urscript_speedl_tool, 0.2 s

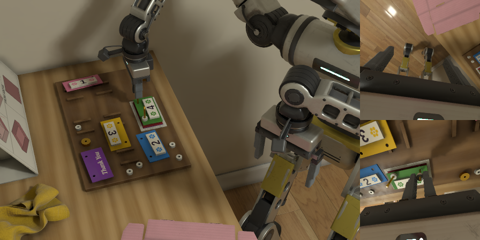R -106 1087 1280, 0 100 0, -32 0 95, 15. L 221 891 821, 0 100 0, -77 0 63, 110. Base. Camera 1159, 1 68 73, 100 -1 0

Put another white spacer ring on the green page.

speedl(in_tool([0.000, -0.001, 0.086, 0.00, 0.00, 0.00]), a=5) # right
rq_move(228) # right
speedl(in_tool([0.000, 0.000, 0.000, 0.00, 0.00, 0.00]), a=5) # left
rq_move(0) # left
set_base([0.000, 0.000, 0.00])
